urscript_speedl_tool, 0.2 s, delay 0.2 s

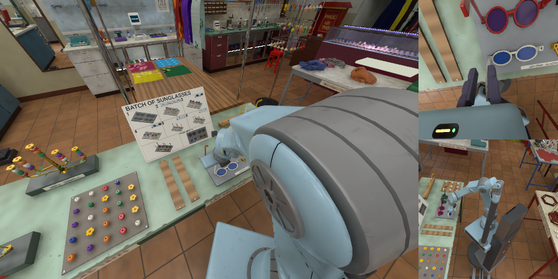R 30 499 351, -17 94 30, 87 0 49, 19. Base. Head 15 46. Camera 613, 0 72 70, 100 0 0

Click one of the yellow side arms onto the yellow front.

speedl(in_tool([0.000, 0.019, -0.017, 0.00, 0.00, 0.00]), a=5)
rq_move(188)
set_base([0.000, 0.000, 0.00])
set_head([0.00, 0.00])
